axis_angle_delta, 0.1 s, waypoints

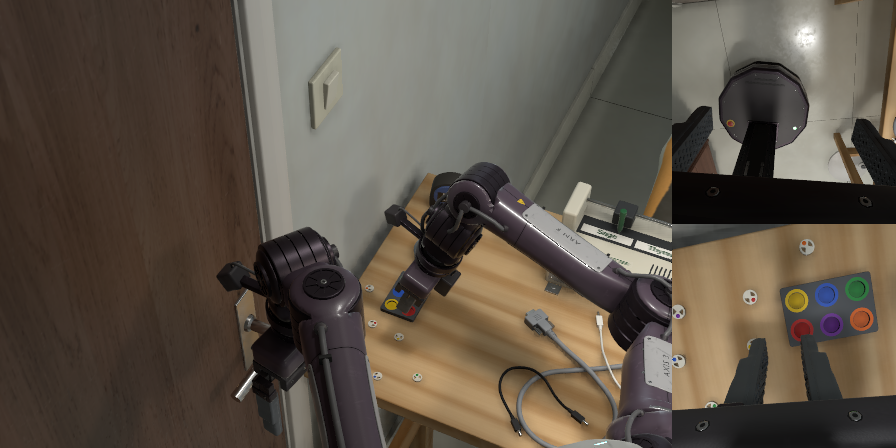R 565 -478 66, 33 3 -94, 8 -100 -1, 26. L 436 -81 386, 0 0 -100, 0 -100 0, 110. Camera -73 463 1439, 44 -53 -73, -79 -61 -4

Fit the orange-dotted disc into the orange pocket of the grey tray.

right position: 4.9 -0.9 -0.1; rotation: 0.09 -0.99 -0.12 1.0
left position: 0.0 0.0 0.0; rotation: -0.99 0.12 0.06 0.1
